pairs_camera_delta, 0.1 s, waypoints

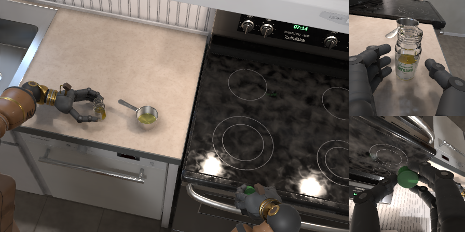R 217 222 1154, -14 -8 99, -93 35 -10, 32, tips 0 -23 144, 23 11 146, 0 26 145, -23 10 146. L -288 -25 1490, 94 26 20, -11 83 -55, 61, tips 0 42 145, 23 -35 146, 0 -36 146, -23 -35 147. Camera 1306, 7 -54 -84

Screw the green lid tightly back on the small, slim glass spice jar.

R: position x=+0 y=+0 z=-1 rotation rx=+0.0 ry=+0.1 rz=+0.1 grip=-15 thumb thumb_x=+0 thumb_y=+28 thumb_z=-13 index index_x=+0 index_y=-13 index_z=-6 middle middle_x=+0 middle_y=-20 middle_z=-7 ring ring_x=+0 ring_y=-12 ring_z=-6 | L: position x=+1 y=-1 z=+1 rotation rx=-0.3 ry=-0.1 rz=+0.4 grip=-26 thumb thumb_x=+0 thumb_y=-21 thumb_z=-3 index index_x=+0 index_y=+10 index_z=-1 middle middle_x=+0 middle_y=+11 middle_z=-1 ring ring_x=+0 ring_y=+10 ring_z=-1
